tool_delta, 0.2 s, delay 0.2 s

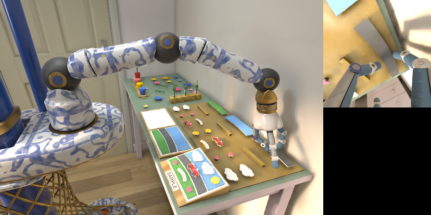R 362 448 557, 17 98 -11, 69 -20 -69, 92, tips 0 2 141, 41 24 147, -97 56 127. Base. Camera 470, -1 44 90, 100 3 0

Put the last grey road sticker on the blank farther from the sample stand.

R504500512500500500499t500500500i500500500m500500500 B500500500
